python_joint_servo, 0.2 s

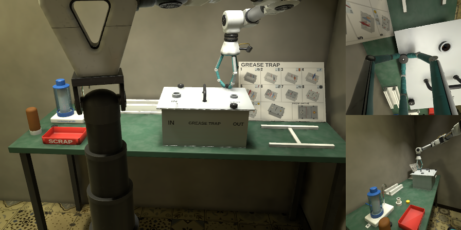R joints 74 82 -93 80 -89 71 54, 441 -569 197, 0 0 -100, -55 84 0, 22, tips 0 -17 199, 15 9 199, -15 9 199. Torso joints 480. Base. Camera -801 -38 610, 90 -19 -39, -22 -98 -1
arm.servo_j([1.295, 1.437, -1.616, 1.393, -1.560, 1.244, 0.946])
arm.gripper.move(0.022)
arm.move_thumb(0.000, -0.017, 0.199)
arm.move_index(0.015, 0.009, 0.199)
arm.move_middle(-0.015, 0.009, 0.199)
torso.move(0.480)
base.move(0.000, 0.000, 0.000)

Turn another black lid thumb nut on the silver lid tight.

arm.servo_j([1.279, 1.436, -1.594, 1.391, -1.562, 1.253, 1.546])
arm.gripper.move(0.007)
arm.move_thumb(0.000, -0.003, 0.194)
arm.move_index(-0.006, -0.002, 0.191)
arm.move_middle(0.006, -0.004, 0.190)
